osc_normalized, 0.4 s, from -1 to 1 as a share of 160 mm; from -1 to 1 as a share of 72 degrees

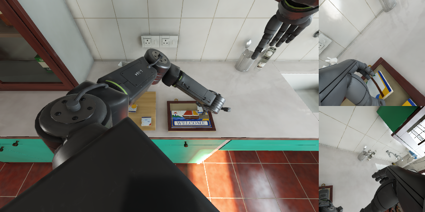R 530 92 467, 0 0 -100, 100 0 0, 81, tips 13 -10 103, 18 89 104, 3 90 105, -11 90 102, -24 88 86. L 563 172 49, -2 -1 -100, -74 -67 2, 52, tips 13 -7 104, 20 -72 106, 5 -71 106, -8 -34 52, -18 -33 47. Base. Head 46 55. Camera 106 52 659, 40 41 -82, 72 -70 0

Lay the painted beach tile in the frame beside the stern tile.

[-0.003, 0.002, 0.001, 0.000, 0.000, 0.000, -1.00, 0.000, 0.000, 0.000, 0.000, 0.000, 0.000, 0.000, 0.000, 0.000, 0.000, 0.000, 0.000, 0.000, 0.000, 0.000, 0.020, -0.026, -0.018, 0.009, -0.003, 0.025, 0.07, 0.000, 0.000, 0.000, 0.000, 0.000, 0.000, 0.000, 0.000, 0.000, 0.000, 0.000, 0.000, 0.000, 0.000, 0.000, 0.000, 0.000, 0.000, 0.000, 0.000]
